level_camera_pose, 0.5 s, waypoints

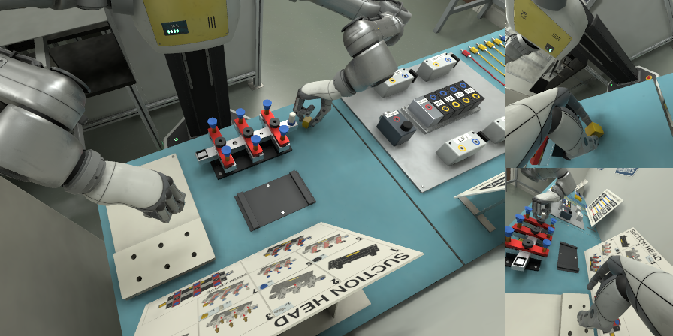R -172 489 208, 0 100 0, 100 0 -9, 27, tips 14 21 134, 16 80 135, 7 47 80, -11 44 72. L 154 615 527, -12 97 -22, 87 0 -49, 8, tips 16 -32 133, 17 -65 135, 7 -47 80, -11 -44 71. Base. Camera 642, 0 86 51, 100 0 0
R457622302500600500600500491027t500500500i500500500m500500500r500500500 L538654382488597478587500451008t500500500i500500500m500500500r500500500 B500500500

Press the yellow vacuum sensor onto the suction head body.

Ri500499500 L538647382488597478587500451000t501484496i502515495m500500494r500500494
